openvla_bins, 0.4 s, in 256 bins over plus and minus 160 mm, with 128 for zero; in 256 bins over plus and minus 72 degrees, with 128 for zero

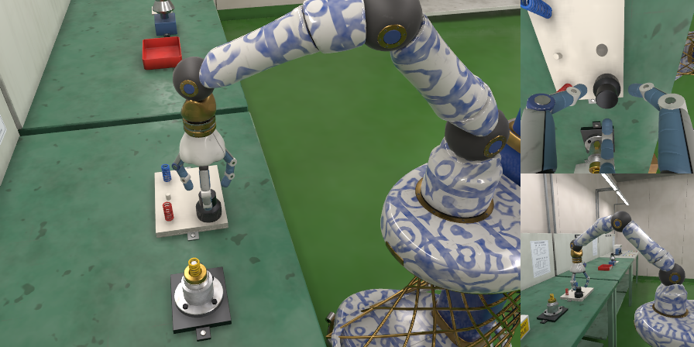R -109 33 944, 1 78 63, 92 24 -31, 69, tips 0 -42 147, 37 21 146, -37 21 147. Camera 1559, -1 -77 -63

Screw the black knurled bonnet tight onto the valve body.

127 153 148 128 128 128 98 128 132 128 126 127 128 131 126 128
